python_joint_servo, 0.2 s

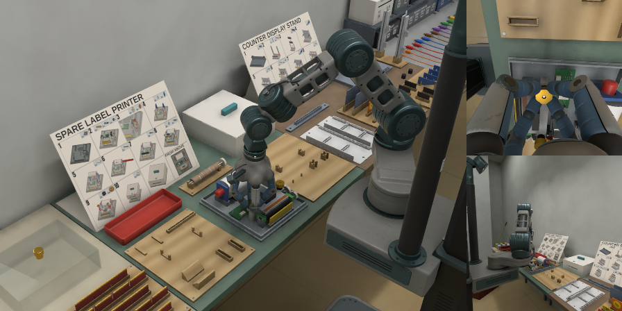R joints 58 -113 33 100 0 47 99, 387 187 70, 0 0 -100, 71 -70 0, 19, tips 0 -19 156, 19 0 157, 0 18 157, -19 0 157. Torso joints 578. Base. Camera -374 1217 1130, 51 -64 -58, -77 -64 2
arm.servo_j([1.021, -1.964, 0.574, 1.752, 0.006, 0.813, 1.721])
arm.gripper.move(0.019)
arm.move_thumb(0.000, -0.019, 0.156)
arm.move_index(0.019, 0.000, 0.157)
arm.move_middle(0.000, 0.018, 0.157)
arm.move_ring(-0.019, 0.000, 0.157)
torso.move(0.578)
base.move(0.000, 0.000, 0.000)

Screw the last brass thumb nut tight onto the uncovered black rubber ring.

arm.servo_j([1.023, -1.966, 0.576, 1.749, 0.006, 0.815, 1.851])
arm.gripper.move(0.004)
arm.move_thumb(0.000, -0.001, 0.146)
arm.move_index(-0.012, 0.000, 0.137)
arm.move_middle(-0.001, -0.012, 0.137)
arm.move_ring(0.010, 0.000, 0.139)
